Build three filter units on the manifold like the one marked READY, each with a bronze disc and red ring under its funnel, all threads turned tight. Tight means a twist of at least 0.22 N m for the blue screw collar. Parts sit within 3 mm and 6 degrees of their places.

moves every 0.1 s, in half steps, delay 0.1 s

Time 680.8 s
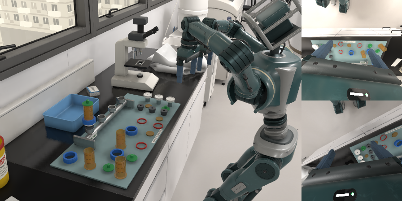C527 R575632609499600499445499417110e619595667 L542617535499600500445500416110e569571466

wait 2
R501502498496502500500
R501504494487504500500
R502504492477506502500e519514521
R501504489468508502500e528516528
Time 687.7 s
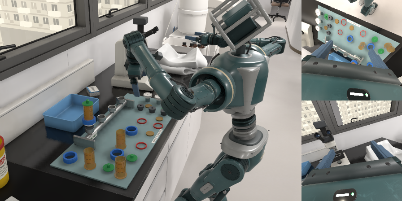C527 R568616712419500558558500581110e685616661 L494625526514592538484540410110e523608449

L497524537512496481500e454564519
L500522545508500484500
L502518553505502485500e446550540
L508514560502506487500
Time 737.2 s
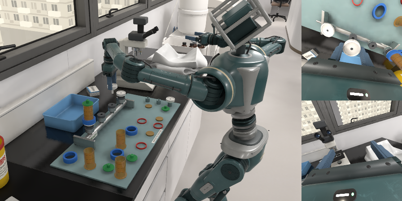C527 R568616712419500558558500581110e685616661 L456657589501600500478500402049e487606521

hold
L500502500
hold
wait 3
L500510500
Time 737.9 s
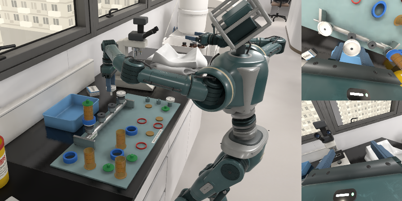C527 R568616713419500558558500581110e685616661 L456657589500600500478500402049e487607521

L500522500
L500538500
L500550500
L500554500
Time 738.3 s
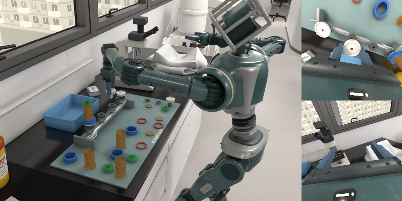C527 R568616712419500558558500581110e685616661 L456663589500600500478500402049e487609520

L500554500
L500548500
L500542500
L500532500
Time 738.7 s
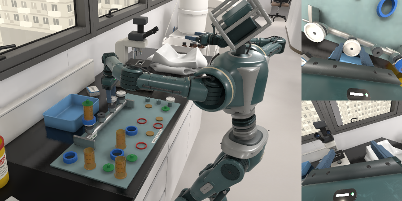C527 R568616713419500558558500581110e685616661 L456674589500600500478500402049e486614520

L500520500
L500508500
hold
hold
L500504500500500500513
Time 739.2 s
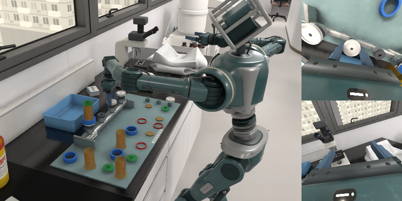C527 R568616712419500558558500581110e685616661 L456677589500600500478500402049e486616520

L500502500
L500498500
L500490500
L500478500
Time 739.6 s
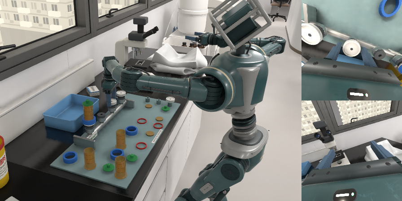C527 R568616713419500558558500581110e685616661 L456677589500600500478500402062e486616520

L502466501500500500504e503476499
L514452507
L531446518
L554454530
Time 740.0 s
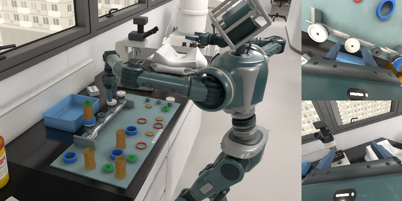C527 R568616712419500558558500581110e685616661 L459668590500600500478500402066e487610521

L576466541
L588484547
L592496549
L593506550
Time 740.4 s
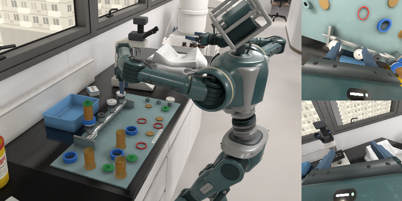C527 R568616713419500558558500581110e685616661 L474663599500600500478500402066e487607524

L593510552
L593514552
L593518550e515498555
L592520549e518496557
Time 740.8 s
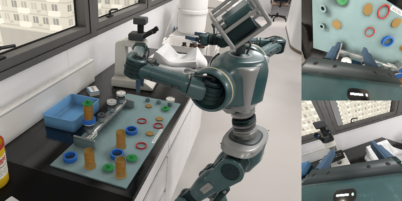C527 R568616713419500558558500581110e685616661 L496666611499600500478500402066e490607536

L590522548501500498500
L590524548
L590528548
L587530549
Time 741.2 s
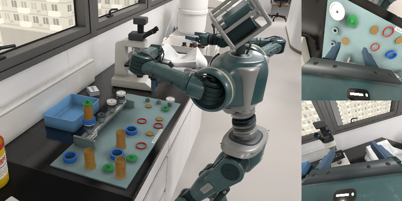C527 R568616712419500558558500581110e685616661 L513671620500600500478500402066e494607546

L582532546
L572532539
L559532530
L538528522500500500500
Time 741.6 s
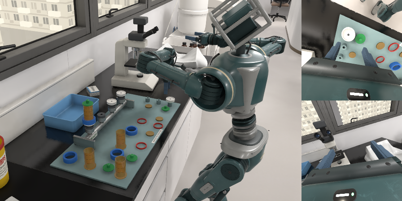C527 R568616713419500558558500581110e685616661 L532678630500600500478500402066e503612561

L522522514
L511516505
L504508502
hold
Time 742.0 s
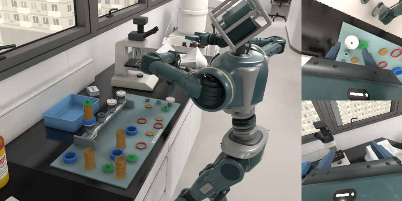C527 R568616713419500558558500581110e685616661 L535682632500600500478500402066e505614564

L500500500
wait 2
L498510499
L498522499
L500538500
L500546500
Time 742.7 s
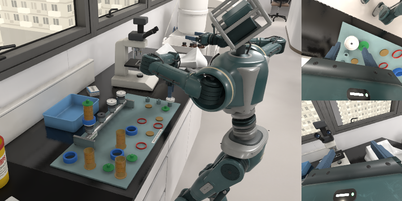C527 R568616713419500558558500581110e685616661 L534685632500600501478500402066e504616564

L500538500
L499524502
L500512500
hold
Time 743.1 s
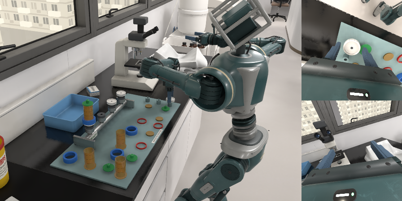C527 R568616713419500558558500581110e685616661 L534692632500600500478500402066e505619565

hold
L500500500500500500480
hold
hold
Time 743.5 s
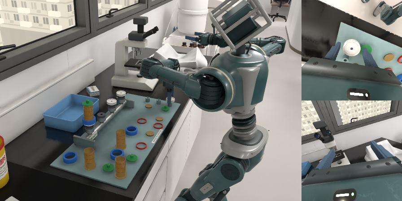C527 R568616713419500558558500581110e685616661 L534693632500600500478500402059e505620565

hold
hold
hold
L500496500500500500490
L500490500500500500490
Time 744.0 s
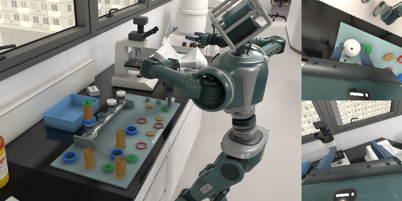C527 R568616713419500558558500581110e685616661 L534692632500600500478500402050e505619565

L500478500500500500490
L500464500
L496446498
L490436493
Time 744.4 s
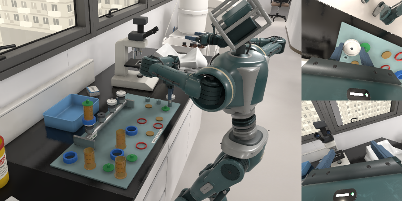C527 R568616713419500558558500581110e685616661 L534687632500600500478500402049e505617564

L468436475e481456468
L447444459
L431452447
L424460439
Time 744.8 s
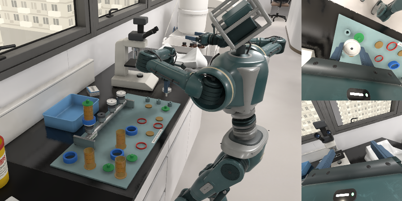C527 R568616713419500558558500581110e685616661 L524673624500600501478501402049e498608554

L420466437
L418470436
L416472437
L416474435
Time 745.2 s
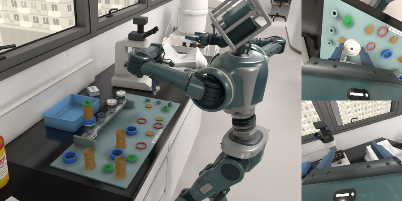C527 R568616713419500558558500581110e685616661 L509666612500600500478500402049e492606541

L416476435
L416478435
L416478435e493492431
L415480434
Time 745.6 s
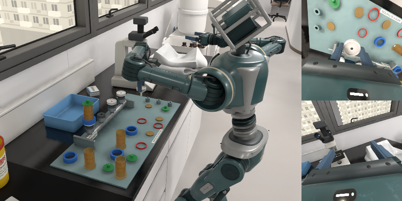C527 R568616713419500558558500581110e685616661 L489661596500600500478500402049e488605521

L415482434
L415482434
L414482436
L414486436
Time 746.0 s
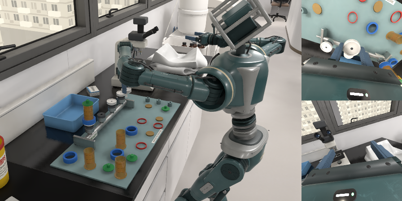C527 R568616713419500558558500581110e685615661 L470657582501600500478500402049e487606509

L416490435
L420492437501500503500e504498471
L425496444
L437500452
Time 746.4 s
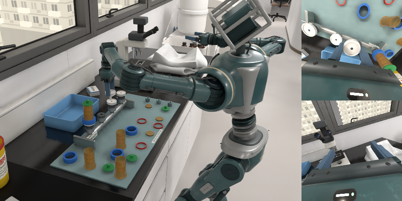C527 R568616712419500558558500581110e685616661 L455655570500600500478500402049e488606503

L455508466
L471512478
L486510488
L496506495
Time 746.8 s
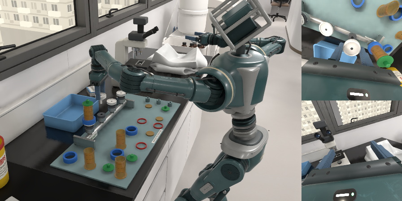C527 R568616712419500558558500581110e685616661 L446657563500600500478500402049e488607501

hold
hold
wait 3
L499510502
L499522502
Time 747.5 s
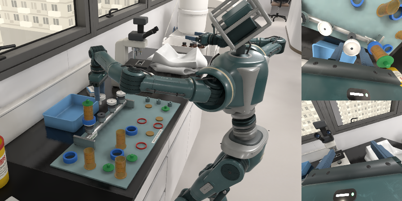C527 R568616713419500558558500581110e685616661 L446657563500600500478500402049e488608500

L500538500
L500548500
L500556500
L500556500
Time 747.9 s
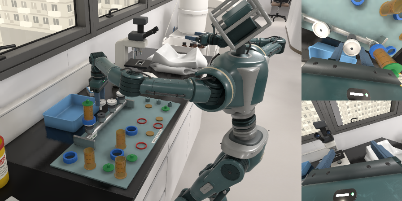C527 R568616712419500558558500581110e685616661 L446666563500600500478500402049e487611500

L500548500
L500538500
L498530499
L498522499
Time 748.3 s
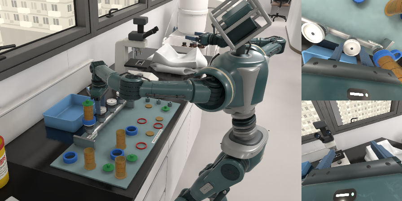C527 R568616713419500558558500581110e685616661 L446677563500600500478500402049e487616500

hold
L498508499
hold
hold
L498506499500500500513
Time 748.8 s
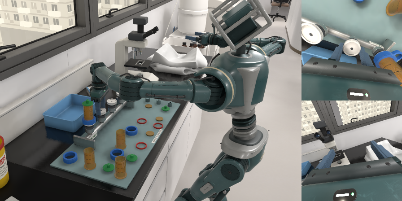C527 R568616712419500558558500581110e685616661 L446677563500600500478500402049e487616500

L498502499
L500496500
L502488501
L500480500
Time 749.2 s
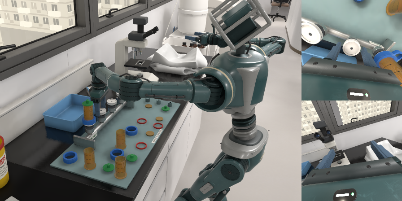C527 R568616712419500558558500581110e685616661 L446677563500600500478500402062e487616500

L504472500500500500494
L527474496e505484482
L556482492e509486464
L580498489e512494454
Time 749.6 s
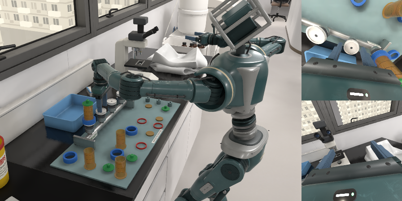C527 R568616713419500558558500581110e685615661 L452672562499600500478500402056e488613496

L594510487499500497500e513502453
L601520487e514506455
L604528486e513508462
L606534487e512508468
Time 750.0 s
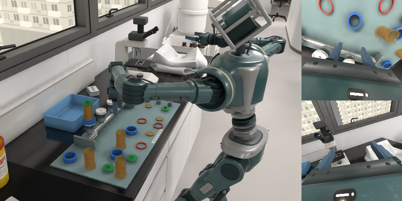C527 R568617712419500558558500581110e685615661 L469675560500600500478500402056e490613489

L606534487
L601536487
L597540487
L585542487
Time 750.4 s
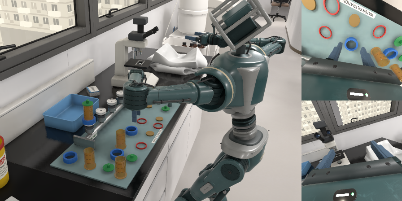C527 R568616713419500558558500581110e685616661 L491682557499600500478500402056e492615483

L570540491
L547536495
L529528497
L512518499
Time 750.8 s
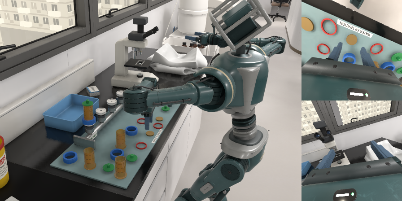C527 R568616713419500558558500581110e685616661 L504690555500600500478500402056e492619483

L503510499
L500504500
hold
hold
L501508503
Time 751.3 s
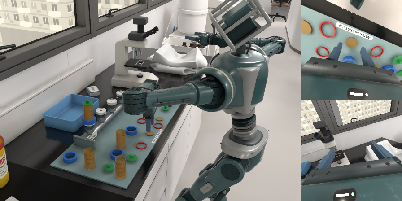C527 R568616713419500558558500581110e685616661 L505692555500600500478500402056e492620483

L501518503
L502530501
L503538499
L500532500
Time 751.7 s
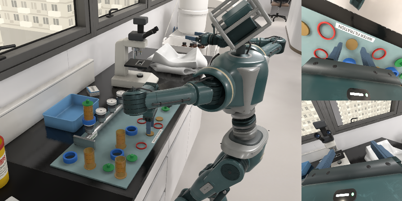C527 R568616713419500558558500581110e685616661 L506698555500600500478500402056e491622484

L500520500
L500510500
hold
hold
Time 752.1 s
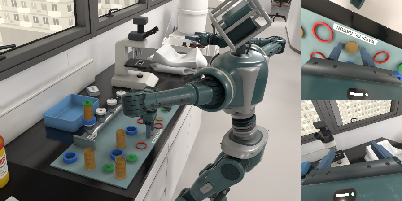C527 R568616713419500558558500581110e685616661 L506701555500600500478500403056e491624485

L500498500500500500480
hold
hold
hold
hold
